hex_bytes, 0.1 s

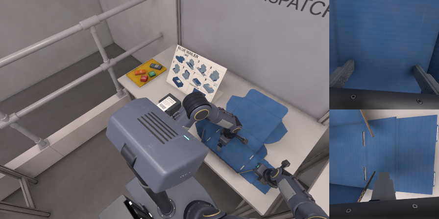R 393 975 279, -3 93 38, 68 30 -67, 0. L 275 1017 472, 0 100 0, -76 0 -65, 110. Base. Camera 1831, -7 80 59, 100 9 0

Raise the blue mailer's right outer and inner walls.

86D90B7CF73976180EFEE800800800800800800000800800800
